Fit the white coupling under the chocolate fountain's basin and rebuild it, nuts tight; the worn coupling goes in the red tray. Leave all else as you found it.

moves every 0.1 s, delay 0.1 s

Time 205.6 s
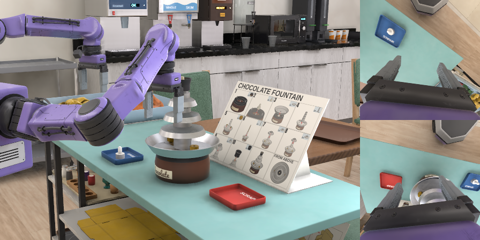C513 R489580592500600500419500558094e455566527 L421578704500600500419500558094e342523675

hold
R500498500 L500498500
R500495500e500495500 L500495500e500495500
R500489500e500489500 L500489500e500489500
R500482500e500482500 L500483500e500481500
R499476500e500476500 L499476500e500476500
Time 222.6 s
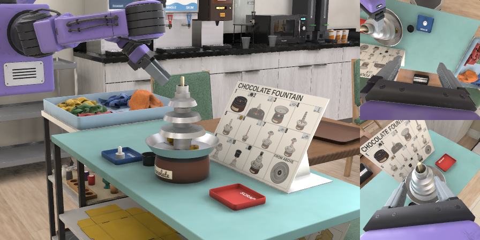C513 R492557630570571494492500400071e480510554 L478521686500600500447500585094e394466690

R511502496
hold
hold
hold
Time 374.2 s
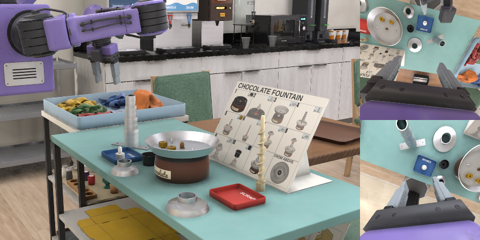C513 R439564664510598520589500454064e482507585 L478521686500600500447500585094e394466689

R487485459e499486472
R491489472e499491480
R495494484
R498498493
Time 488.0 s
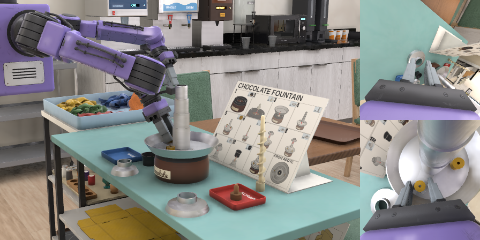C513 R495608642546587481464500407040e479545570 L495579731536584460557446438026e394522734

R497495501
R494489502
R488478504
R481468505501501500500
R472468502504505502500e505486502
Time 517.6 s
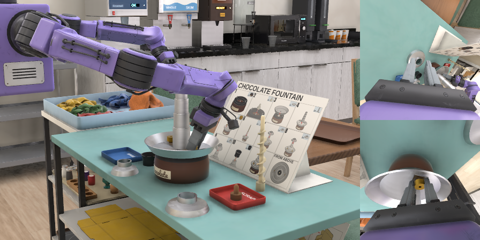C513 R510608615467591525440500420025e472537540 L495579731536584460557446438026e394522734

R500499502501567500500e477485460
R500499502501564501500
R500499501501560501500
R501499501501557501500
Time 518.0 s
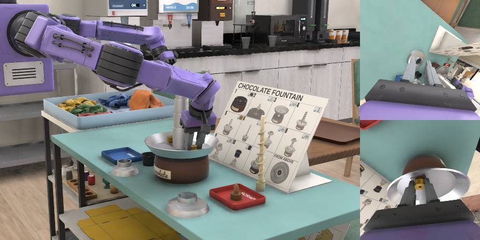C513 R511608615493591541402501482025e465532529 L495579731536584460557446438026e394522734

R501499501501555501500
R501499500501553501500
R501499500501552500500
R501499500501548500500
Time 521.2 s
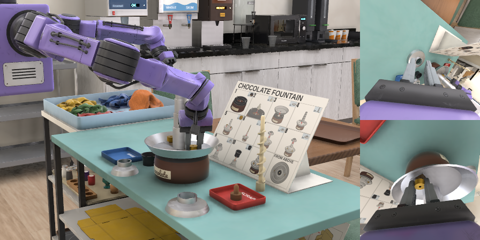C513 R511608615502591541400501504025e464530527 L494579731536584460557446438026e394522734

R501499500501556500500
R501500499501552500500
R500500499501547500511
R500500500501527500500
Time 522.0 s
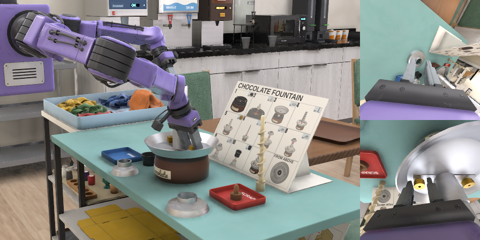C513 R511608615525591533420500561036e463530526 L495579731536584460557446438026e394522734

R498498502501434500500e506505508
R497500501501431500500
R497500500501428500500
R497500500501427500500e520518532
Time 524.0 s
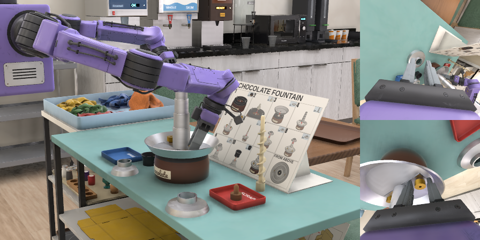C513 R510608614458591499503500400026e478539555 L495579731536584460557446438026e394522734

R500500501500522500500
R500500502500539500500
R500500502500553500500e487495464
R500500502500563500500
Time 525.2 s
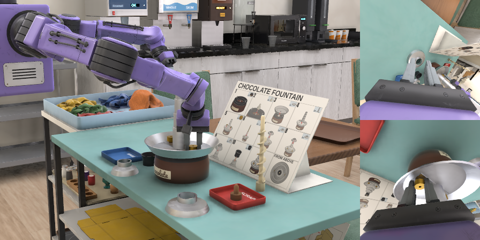C513 R511608615508591540402501519025e464530527 L495579731536584460557446438026e394522734

R501499500501552500500
R501500500501548500500e499505500
R500500500501542500511
R500500500501520500500
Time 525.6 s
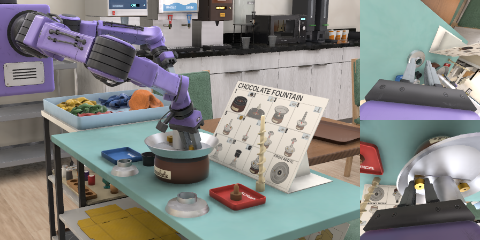C513 R512608615528591530426501567031e464530526 L495579731536584460557446438026e394522734

R500499501501493500500
R500498502500466500500
R499498502500448500500
R498499502500438500500
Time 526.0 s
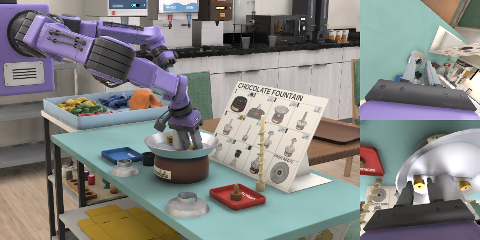C513 R511608615521591535413500550036e463530526 L495579731536584460557446438026e394522734

R497499501501432500500
R497499501501428500500e514510519
R497499500501425500500
R498500499501423501500e522519537
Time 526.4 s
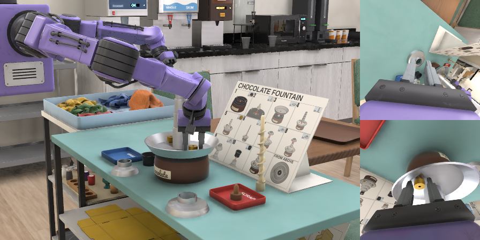C513 R511608615490591539403500475036e467532531 L495579731536584460557446438026e394522734

R498500499501422501500
R498500498501422501500
R499500499501423500500e521513551
R499500498500428500500
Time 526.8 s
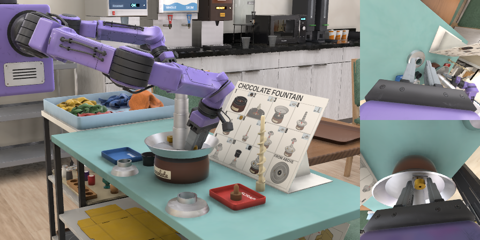C513 R510608615462591519456500410036e475537546 L495579731536584460557446438026e394522734

R499500498500438500500
R500500499499459500481e506506526
R500500499499490500500
R500500500499521499500
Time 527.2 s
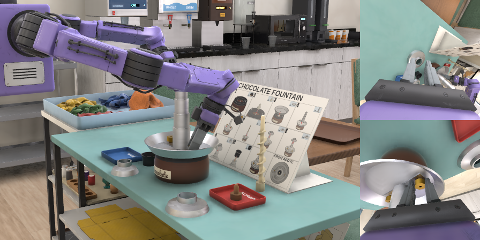C513 R510608614458590497508500400025e478539556 L495579731536584460557446438026e394522734

R500500502500547499500
R500500502500562500500e486492458
R501499502500570500500
R501499502500573500500
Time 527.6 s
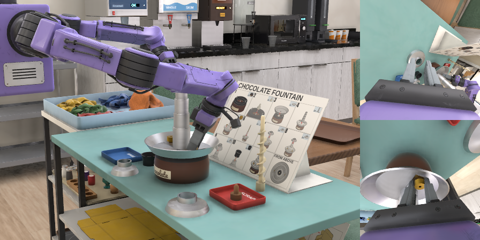C513 R510608615464591521451500413025e474537545 L495579731536584460557446438026e394522734

R501499502500573501500e476485453
R501499502500571501500
R501499502501567501500
R501499501501563501500
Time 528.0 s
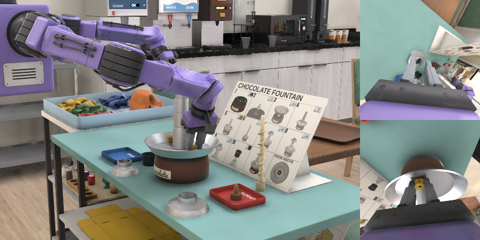C513 R511608615490591540403501474025e467532531 L494579731536584460557446438026e394522734

R501499501501560501500
R501499500501557500500
R501499500501556500500e493498492
R501500499501553500500
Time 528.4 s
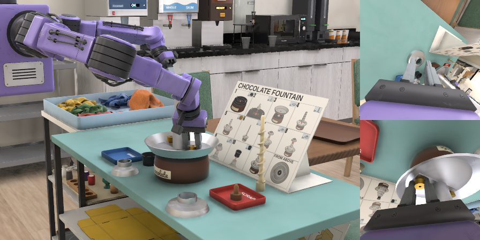C513 R512608615517591538408501539025e464529526 L495579731536584460557446438026e394522734

R500500499501548500500
R499500500501532500511
R499499500501506500500
R499499501501479500500
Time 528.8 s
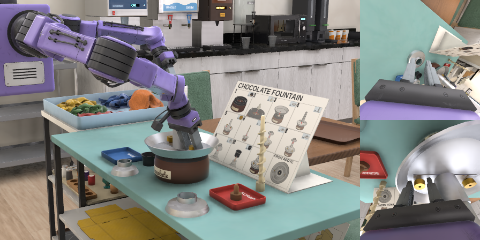C513 R512608615530591529430500572036e464530526 L495579731536584460557446438026e394522734

R499498502500457500500
R498499502500443500500
R498499502500436500500e505505507
R497499501501432500500
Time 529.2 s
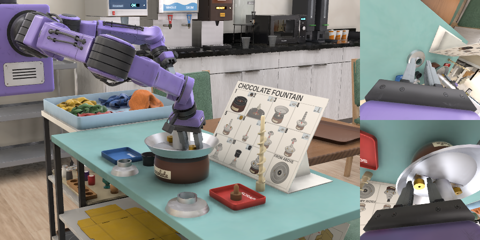C513 R511608615511591539403500526036e464529526 L495579731536584460557446438026e394522734

R497500500501429500500
R497500500501427501500
R498499500501426501500e523518539
R498499499501426501500
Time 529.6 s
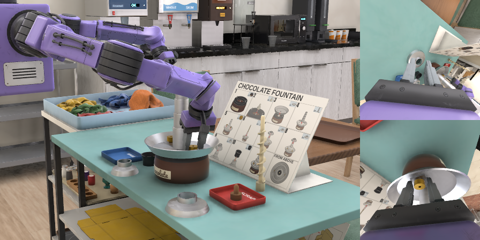C513 R511608615478591535414500449036e470534535 L495579731536584460557446438026e394522734

R499500499501427500500
R499500498501429500500e519513548
R499500498500438500500
R499500498499451500500
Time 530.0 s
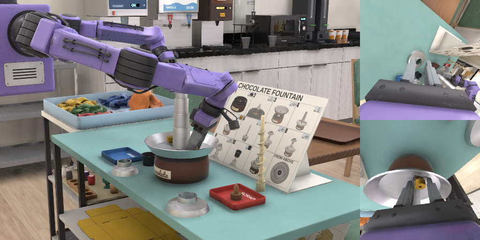C513 R510608614459590511476501403036e476538550 L495579731536584460557446438026e394522734

R500500499499469499500
hold
hold
hold
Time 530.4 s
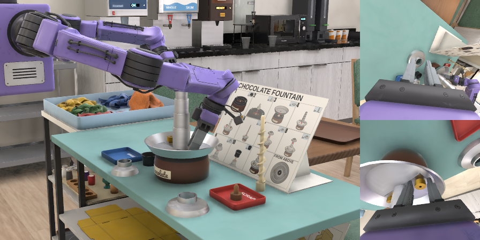C513 R510608614458591499503500400036e478539555 L495579731536584460557446438026e394522734

hold
R500500500500502500477
R500500500500512500500
R500500500500523500500
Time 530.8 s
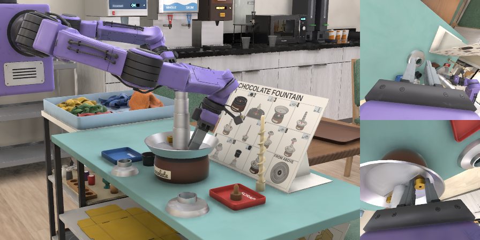C513 R510608614458591500500500400025e478539554 L495579731536584460557446438026e394522734

R500500501500533500500e493500479
R500500501500538500500
R500500501500540500500
R500500501500541500500
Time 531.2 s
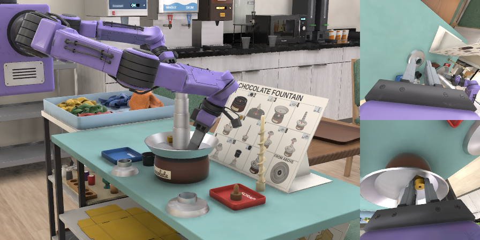C513 R510608614461591516462500407025e475538547 L495579731536584460557446438026e394522734

R500500501500541500500
R500500501500541500500
R500500501501541500500
R500500501501541500500
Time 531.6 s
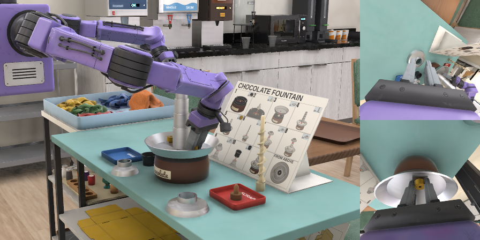C513 R511608615473591531425500434025e471535538 L495579731536584460557446438026e394522734

R500500501501541500500e485492475
R500500501500541500500
R500500501500541500500
R500500501500541500500
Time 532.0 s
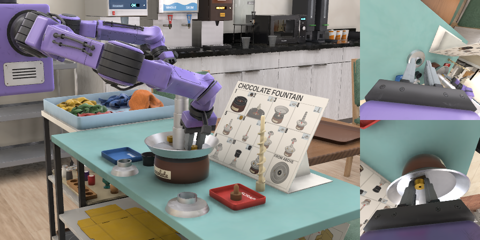C513 R511608615490591540403500475025e467532531 L495579731536584460557446438026e394522734

R500499500501541500500
R500499500501541500500
R500499500501541500500
R500499500501541500500
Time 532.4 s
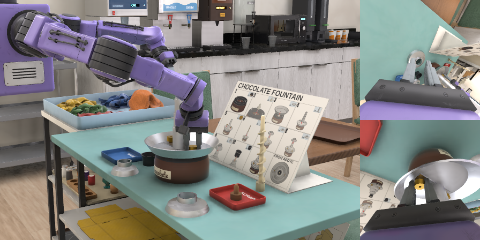C513 R511608615509591541402501521025e464529526 L495579731536584460557446438026e394522734

R500500500501541500500
R500500500501541500500e499504500
R500500499501540500500
R500500499501534500511
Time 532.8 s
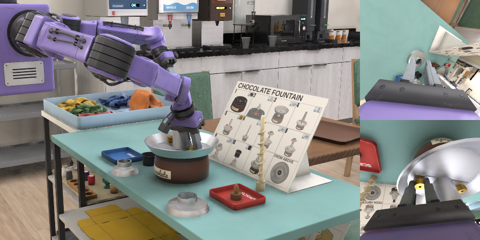C513 R512608615526591533421501562025e463530526 L495580731536584460557446438026e394522734

R500499500501513500500
R499499501500487500500
R499498502500462500500
R498499502500447500500
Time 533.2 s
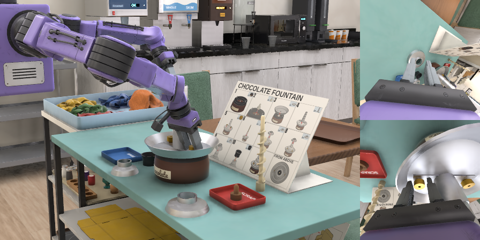C513 R511608615525591533420500560036e463529526 L495579731536584460557446438026e394522734

R498499502500437500500
R498499501500432500500e509508512
R498499500501427500500
R497500499501425501500
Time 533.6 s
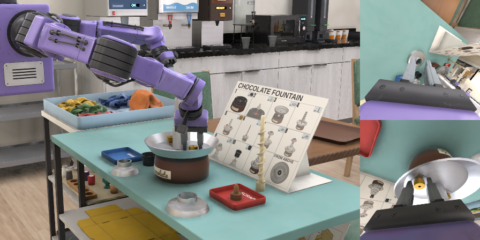C513 R511608615497591540400500492036e466531529 L495579731536584460557446438026e394522734

R498499499501423501500e523519539
R498499499501422501500
R498500499501423500500
R499500499500423500500
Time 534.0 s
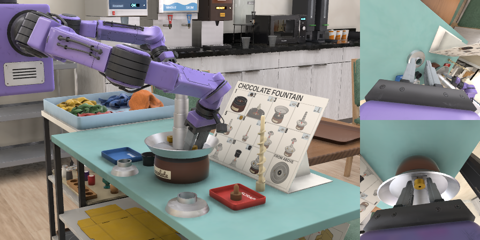C513 R510608615466591525441500419036e473536542 L495579731536584460557446438026e394522734

R499501498500430500500e517510548
R500500498499440500477
R500501498499464500500
R500500500499493499500
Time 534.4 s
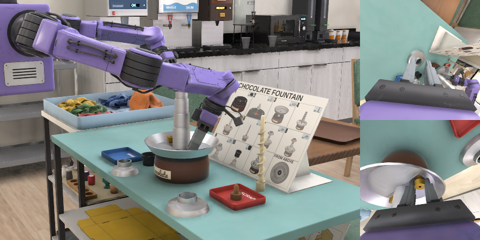C513 R510608614457590497506500400026e478539556 L495580731536584460557446438026e394522734

R500500501500517499500
R500500501500532499500
R500500501500538500500e492498475
R500500500500492500500
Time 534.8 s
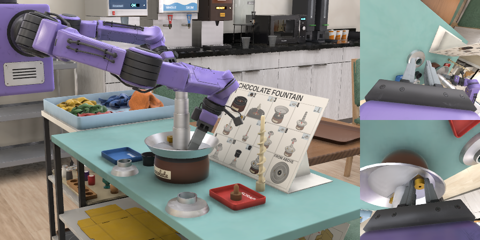C513 R510608614459591507484500401025e477538551 L495579731536584460557446438026e394522734

hold
hold
hold
hold
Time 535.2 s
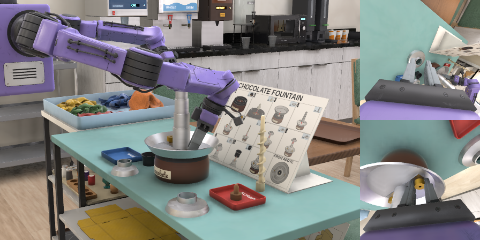C513 R510608614457590501498500400025e478538554 L495579731536584460557446438026e394522734

R500500500500497500515
hold
hold
hold
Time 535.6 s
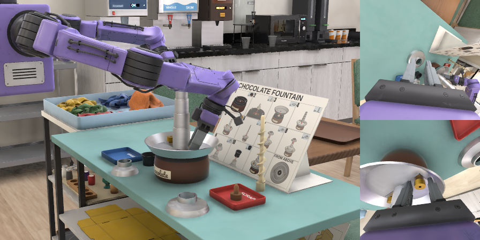C513 R510608614457590500501500400040e478538555 L495579731536584460557446438026e394522734

R501497500
R504492499
R509481499
R516467499500500499500
